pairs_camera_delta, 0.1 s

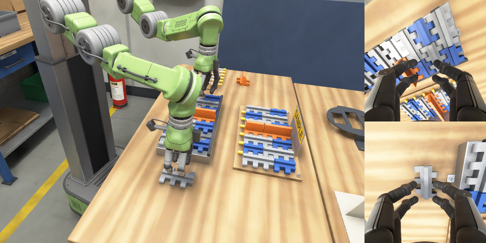R -10 125 726, -4 81 58, 25 -56 79, 32, tips 19 -24 146, 18 24 146, -18 23 146, -18 -24 146. L 82 -114 964, -2 82 58, 68 -41 61, 32, tips 19 24 147, 18 -24 146, -18 -23 146, -18 24 146. Base. Camera 1434, 3 -82 -58

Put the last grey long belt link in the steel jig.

R: position x=+0 y=+3 z=+1 rotation rx=-0.2 ry=+0.2 rz=-0.3 grip=-1 index index_x=+0 index_y=+0 index_z=+0 middle middle_x=+0 middle_y=+0 middle_z=+0 ring ring_x=+0 ring_y=+1 ring_z=+0 | L: position x=+35 y=-27 z=+40 rotation rx=+0.3 ry=+7.2 rz=+5.4 grip=-1 thumb thumb_x=+0 thumb_y=-1 thumb_z=+0 index index_x=+0 index_y=+0 index_z=+0 middle middle_x=+0 middle_y=+1 middle_z=+0 ring ring_x=+0 ring_y=+0 ring_z=+0 | base forward=+0 left=+0 turn_left=+0.0
